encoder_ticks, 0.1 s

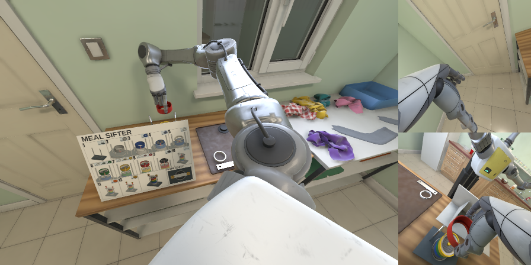R joints 82 68 -89 61 -50 108 45, 584 -391 253, -1 -1 -100, -82 58 0, 49, tips 11 5 134, 17 90 136, 7 49 68, -11 47 60. L joints 14 81 20 132 80 -94 42, 491 450 371, 0 0 -100, -100 0 0, 104, tips 9 10 133, 25 -112 135, 6 -113 135, -11 -113 131. Torso joints 706. Base. Head -51 45. Camera 106 -62 627, 44 -55 -71, -78 -62 0
2980,2824,1037,2739,1481,3278,2555,49,11,5,134,17,90,136,7,49,68,-11,47,60,2207,2970,2278,3554,2956,977,2529,104,9,10,133,25,-112,135,6,-113,135,-11,-113,131,706,0,0,2048,1462,2561

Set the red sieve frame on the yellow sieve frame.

2935,2796,1040,2732,1481,3217,2557,34,12,20,134,18,76,135,7,48,68,-11,47,60,2207,2970,2279,3555,2957,977,2529,104,9,10,133,25,-112,135,6,-113,135,-11,-113,131,706,0,0,2048,1464,2561
